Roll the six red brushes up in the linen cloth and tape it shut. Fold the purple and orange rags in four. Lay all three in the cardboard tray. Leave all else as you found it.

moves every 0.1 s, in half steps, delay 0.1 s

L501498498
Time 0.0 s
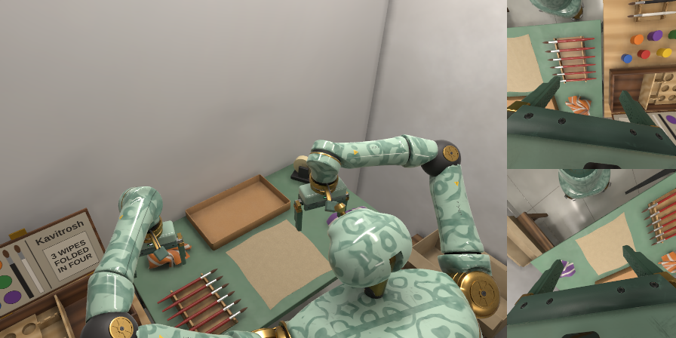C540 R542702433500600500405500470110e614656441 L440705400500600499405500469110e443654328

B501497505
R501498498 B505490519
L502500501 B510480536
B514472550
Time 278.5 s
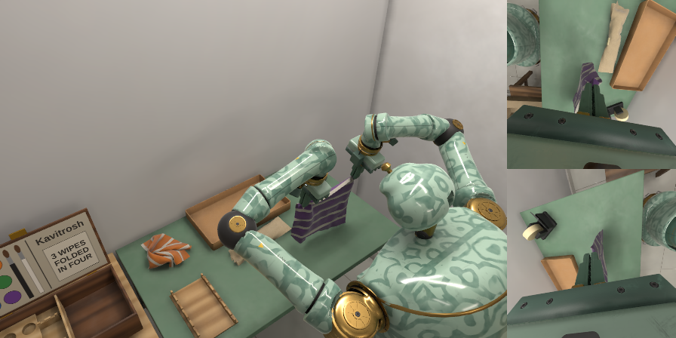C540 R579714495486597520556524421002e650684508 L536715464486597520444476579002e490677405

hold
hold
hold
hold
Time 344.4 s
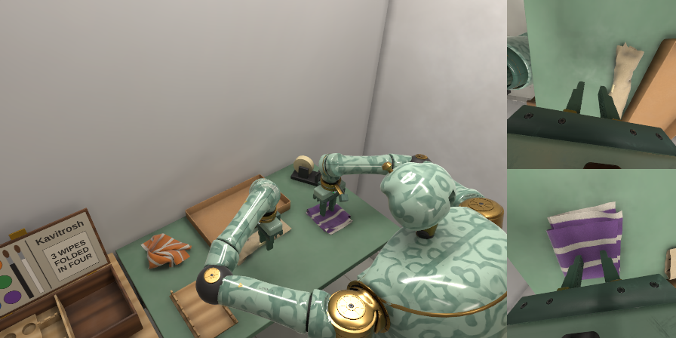C540 R563769506500600500419500442032e635720507 L507748453500600500445500584027e476704387

R501510498
hold
hold
hold
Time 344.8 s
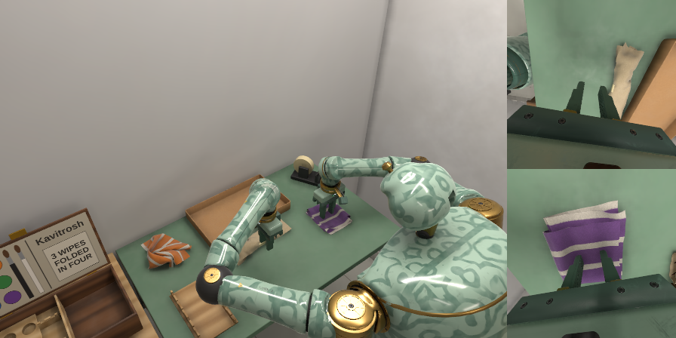C540 R563771506500600500419500442032e635721507 L507747453500600500445500584027e476704387

R500502500
R500504500
R501504498
hold
hold
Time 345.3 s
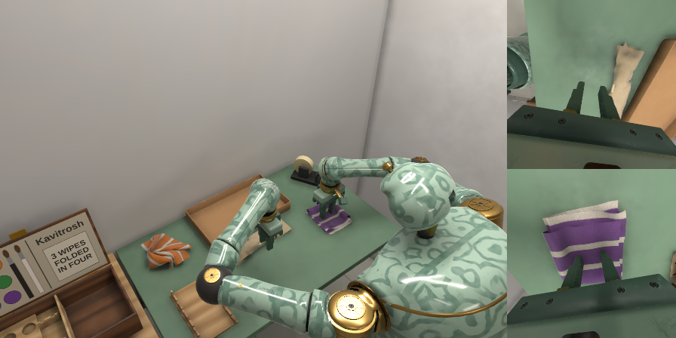C540 R563772506500600500419500442032e635721507 L507747453500600500445500584027e476704387

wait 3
R505502507
R510502514
R514502516
R514502516500498500500
R513502518
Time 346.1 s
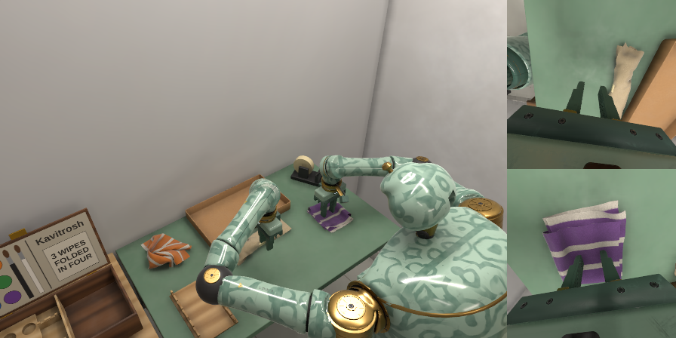C540 R565772509500600500419500442032e638721507 L507747453500600500445500584027e476704387

R513502518
R513502518
R512502515
R509502509
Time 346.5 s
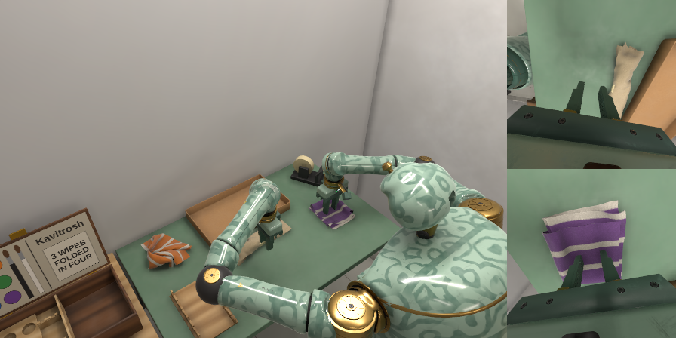C540 R568772513500600500419500441032e640721507 L507747452500600500445500584027e476704387

R504502505
hold
hold
R508502511502498501500
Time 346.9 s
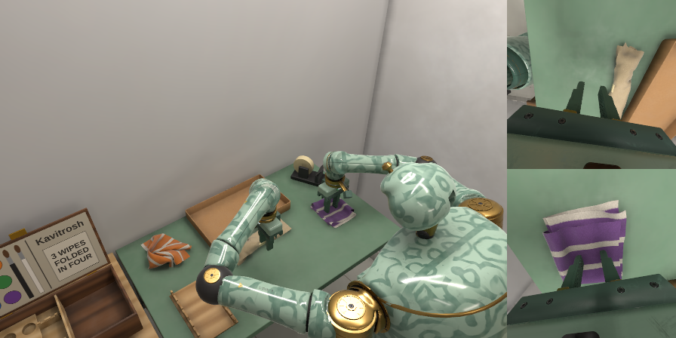C540 R568772514500600500419500441032e640721507 L507747452500600500445500584027e476704387

R514502521
R518502525
R518502525
R518502525501498498500
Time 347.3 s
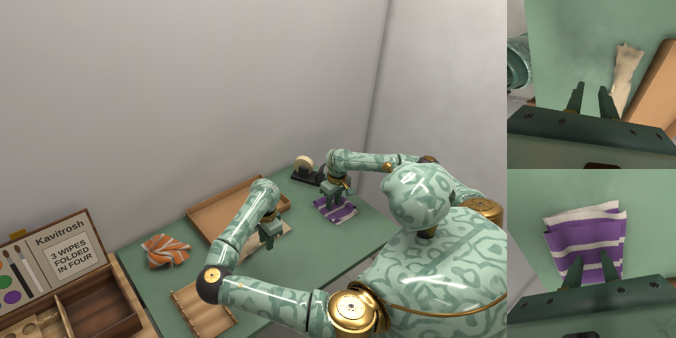C540 R571772518499600500420500441032e643721508 L507747453500600500445500584027e476704387

R518502525
R517502527500498500500
R517502527
R518502525
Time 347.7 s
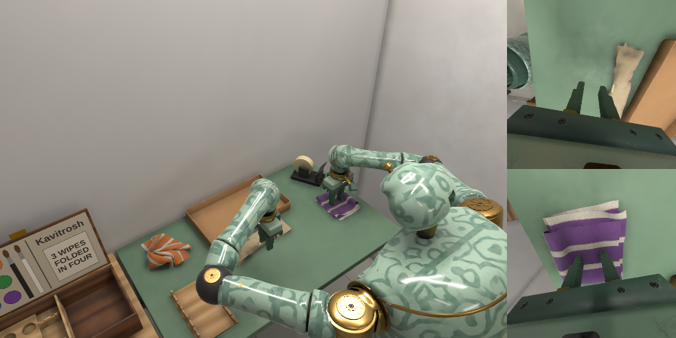C540 R575772524500600500420500439032e645721508 L507747453500600500445500584027e476704387

R518502525
R518502525500498500500
R518502525
R517502524
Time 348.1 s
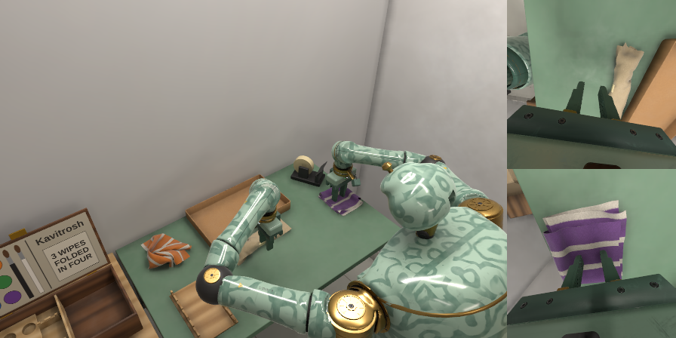C540 R578772529500600500421500439032e647721508 L507747453500600500445500584027e476704387

R518502525
R518502525503498499500
R517502524
R512502515500498500500
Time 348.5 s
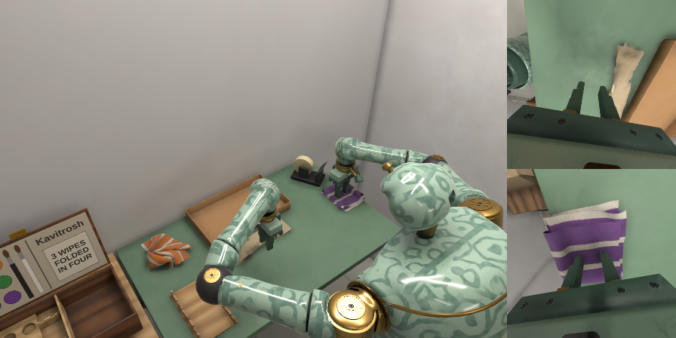C540 R582772535500600501422500438032e649721508 L507747453500600500445500584027e476704387

hold
R502502501
hold
hold
R505502503
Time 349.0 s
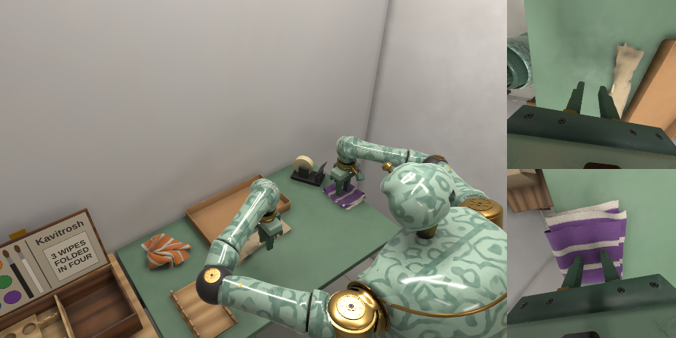C540 R582772535500600500422500438032e649721508 L507747452500600500445500584027e476704387

R508502506
R509502505
hold
hold
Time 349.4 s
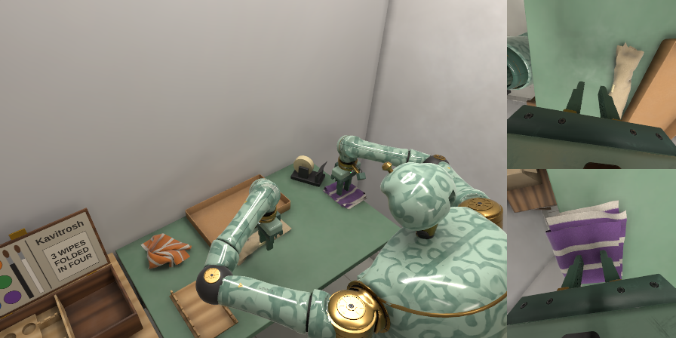C540 R583772536500600500422500438032e650720508 L507747453500600500445500584027e476704387

hold
R500486500
R501470498
R499462497 L500498500
R496462491500498500500 L501498503
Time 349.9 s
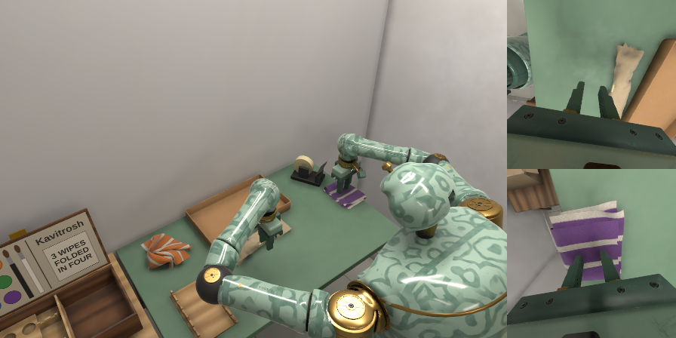C540 R583768536500600500422500438032e650718509 L507747453500600500445500584027e476704387

R478464468500488500500 L499496515500504500500
R461466446500474500497e474492502 L496494525500508500500
R451468434500468500500 L495494531502510501500
R448468430500468500496 L496494534502510501500
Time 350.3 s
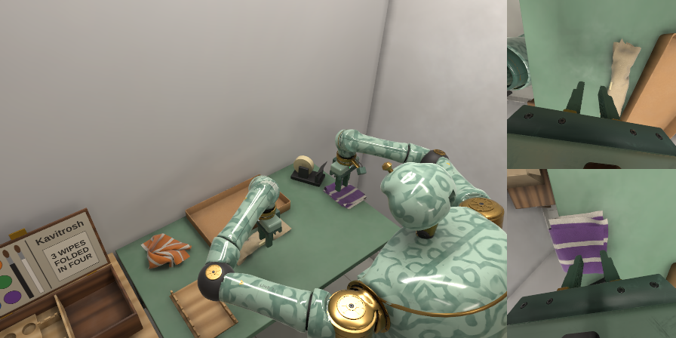C540 R577760528500600500430500428029e646715509 L507747457500600500448500586027e478704391

R448468428501468498500 L498492535500510500500e514508530
R449470428499468497500 L497492532500510500503
R449468428498468499500 L494494533502510501500
R449468428499468502497 L494494533502510501500
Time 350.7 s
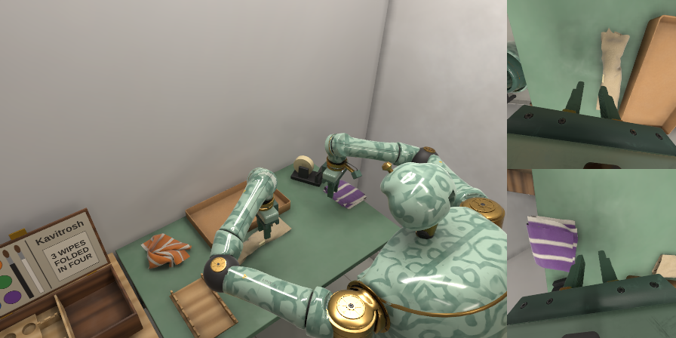C540 R566754513500600501450501414027e635711509 L506745464500600500455500589030e481704398

R448468428500468500500 L497494532500510500500
R448470430500468500500e439486486 L496494534500510500500
R448470430500468500500e439488482 L496492534502510501500
R453472435498470499500e442484481 L497492532502508501500
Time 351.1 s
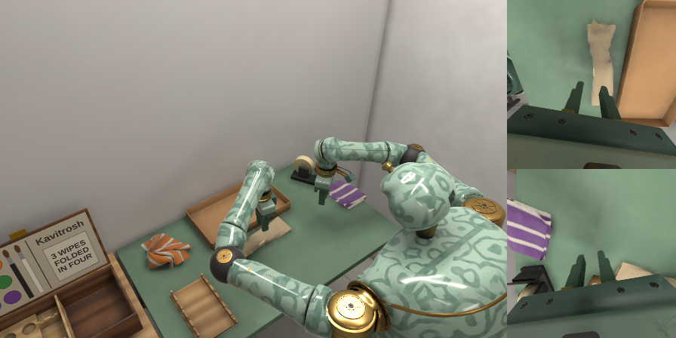C540 R554747498500600501472501404024e623707506 L504744472500600499462501593030e485704404

R470480457500482500500 L500494518
L500498504502502501500
hold
hold
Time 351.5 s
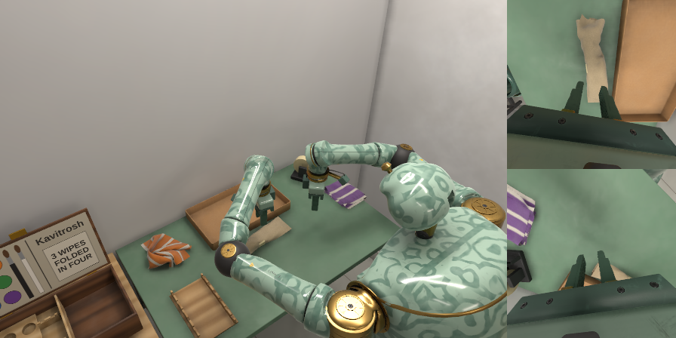C540 R549744490500600501483501401024e618705504 L504744475500600500465500594030e486704406

hold
L500500500 B501501501
B503503503
B505506505
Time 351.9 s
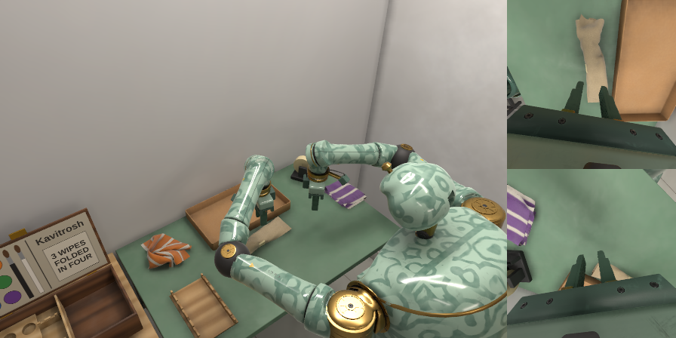C540 R548744490500600501483501401024e617705504 L503743475500600500465500594030e485705406

B507508507
B509510509
B510513511
B512515512
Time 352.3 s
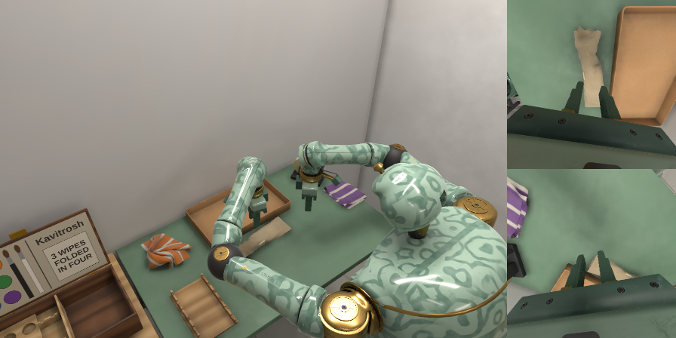C540 R541744489500600501486501401024e607705505 L496744473500600500463500593030e478705403

B514516514
B515518516
B516520516
B517521517
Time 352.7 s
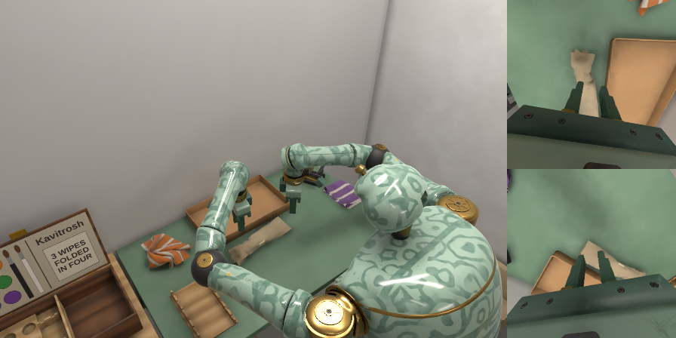C540 R526744486500600501490501401024e591705505 L482744468500600500459500591030e467705397

B518522519
B519523519
B519524520
B519523520
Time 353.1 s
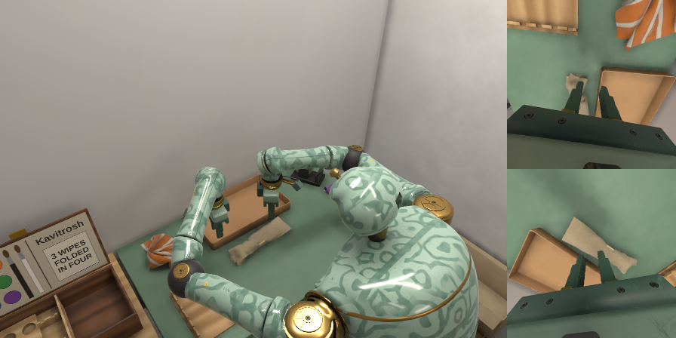C540 R507744482500600501496501400024e571705504 L464744461500600500454500589030e453705389

B519523520
B519523520
B518523519
B518522518
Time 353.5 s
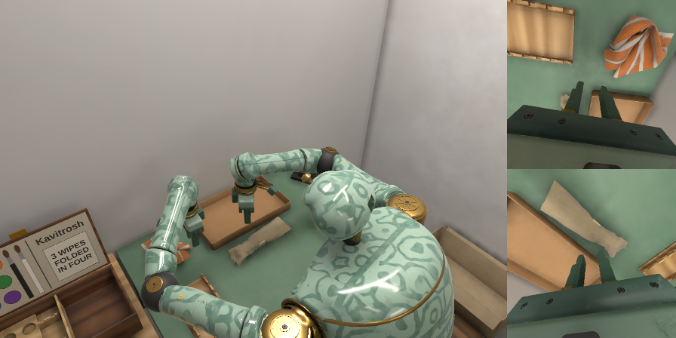C540 R487744476500600501502501400024e550705501 L446744452500600500448500586030e439705380

B517520517
B516519516
B515518515
B513516514
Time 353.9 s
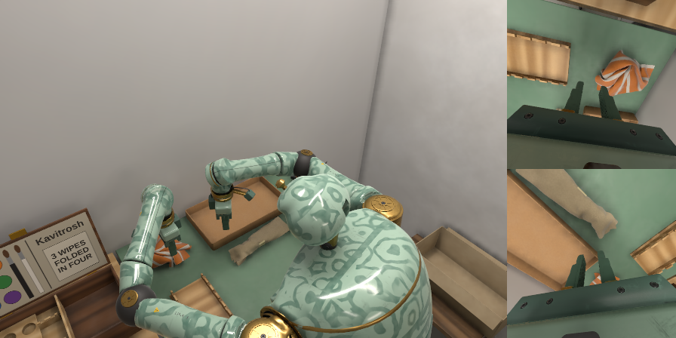C540 R471744470500600501507501400024e533705499 L431744444500600500444500583030e428705372

B511514512
B510512510
L503498499 B509510508
B506508507
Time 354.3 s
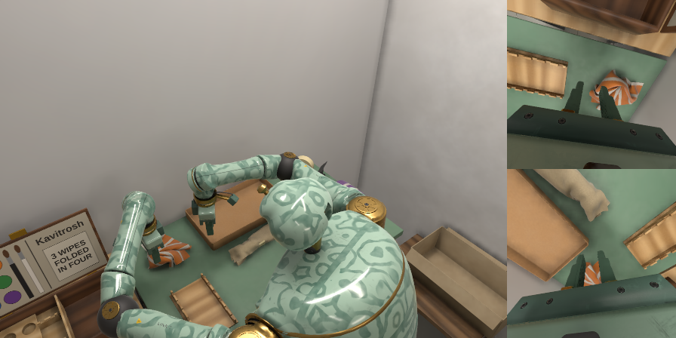C540 R460744465500600501510501401024e522705497 L421744438500600500441500581030e421705367

B504506505
hold
hold
hold
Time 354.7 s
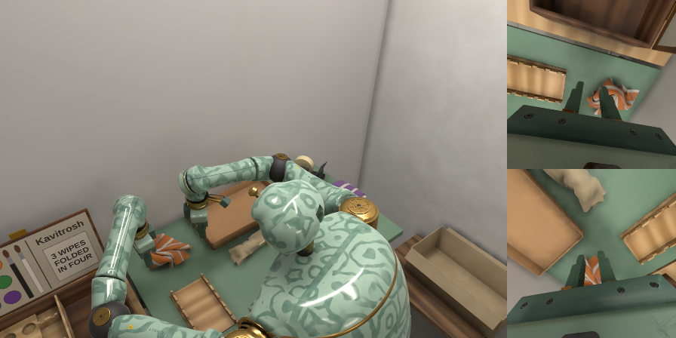C540 R457744463500600501511501401024e519705496 L418744436500600500440500580030e420705365

hold
hold
R488514498500486500500
R472530497500470500500
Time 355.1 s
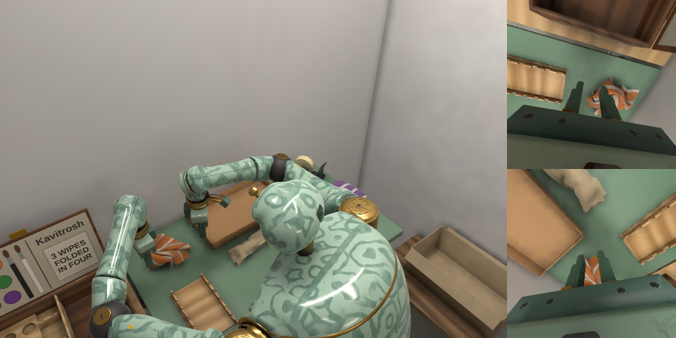C540 R456744463500600501513501401024e518706495 L418744436500600500440500580030e420705365

R466536496500464500500
R465534498500464500500
R465534498502464501500
R464534495501464503500
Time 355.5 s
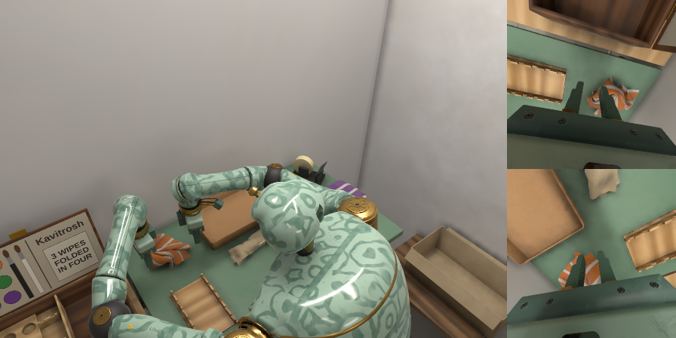C540 R449752463501600500538500408024e513715489 L418744436500600500440500580030e420705365

R466534496499464502500
R468534497501466503500e479540462
R474534498502474501500e486538466
R483534498502482501500
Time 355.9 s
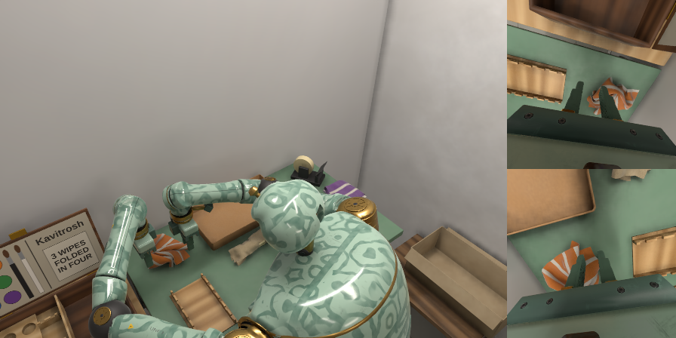C540 R442760462500600500560500420024e509723481 L418744436500600500440500580030e420705365

R488532501
R492528503
R494526503
R494526503
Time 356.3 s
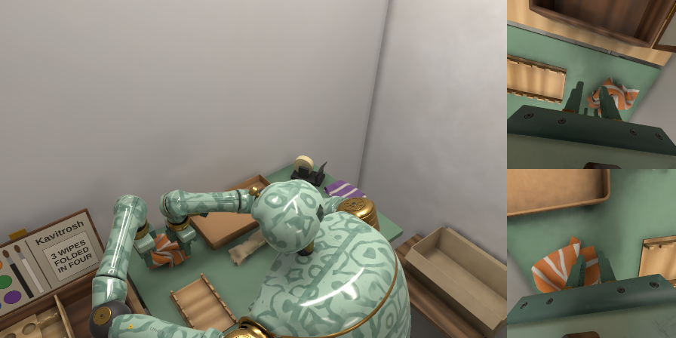C540 R439768462501600500565500424024e508727478 L418744436500600500440500580030e420705365

R493520505
R494512508
R497506505
R500500500499500502497
